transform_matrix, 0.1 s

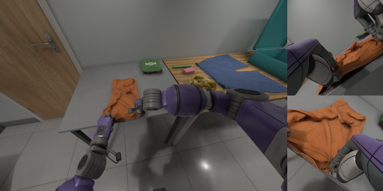R 465 -45 816, -12 9 -99, 98 14 -11, 0, tips 16 40 124, 22 53 125, 4 52 124, -13 48 122. L 457 98 809, 66 -9 -75, -74 14 -66, 0, tips 16 -42 123, 21 -57 125, 4 -58 125, -12 -52 122. Base. Head -11 47. Camera 174 -16 1283, 67 -14 -73, -20 -98 0
right matrix: -0.128 0.984 -0.124 0.465 0.986 0.139 0.087 -0.045 0.103 -0.111 -0.989 0.816; gripper: 0.000; thumb: 0.016 0.040 0.124; index: 0.022 0.053 0.125; middle: 0.004 0.052 0.124; ring: -0.013 0.048 0.122
left matrix: -0.165 -0.736 0.656 0.457 -0.986 0.143 -0.088 0.098 -0.029 -0.661 -0.750 0.809; gripper: 0.000; thumb: 0.016 -0.042 0.123; index: 0.021 -0.057 0.125; middle: 0.004 -0.058 0.125; ring: -0.012 -0.052 0.122
base: 0.000 0.000 0.000
head: -0.199 0.821

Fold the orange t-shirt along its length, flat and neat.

right matrix: -0.135 0.989 -0.054 0.448 0.987 0.139 0.082 -0.049 0.089 -0.042 -0.995 0.811; thumb: 0.016 0.049 0.121; index: 0.021 0.046 0.122; middle: 0.004 0.050 0.123
left matrix: -0.165 -0.737 0.656 0.453 -0.986 0.143 -0.088 0.098 -0.029 -0.661 -0.750 0.807; thumb: 0.016 -0.050 0.120; index: 0.021 -0.051 0.123; middle: 0.004 -0.055 0.124
head: -0.197 0.821
